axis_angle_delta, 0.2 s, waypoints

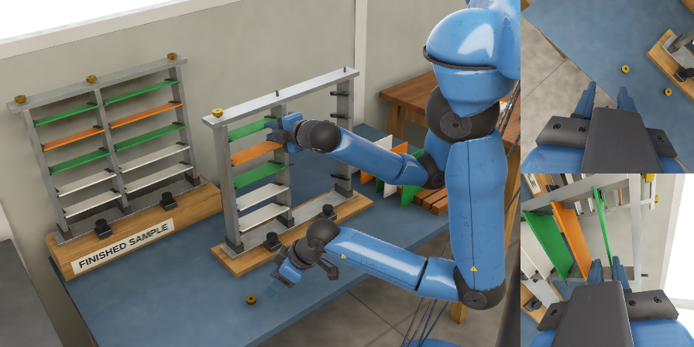R 577 -98 419, 84 -47 -27, 23 -15 96, 20. L 455 208 170, 58 0 -81, 6 -100 4, 42. Base. Camera 19 1063 1074, 39 -76 -52, -90 -42 -7

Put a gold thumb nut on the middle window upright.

right position: -7.1 -6.0 -9.2; rotation: 0.90 0.44 -0.02 24.6
left position: 9.7 -6.2 -8.9; rotation: 0.21 0.06 -0.98 9.5; gripper: 5.0
base: 0.0 0.0 0.0
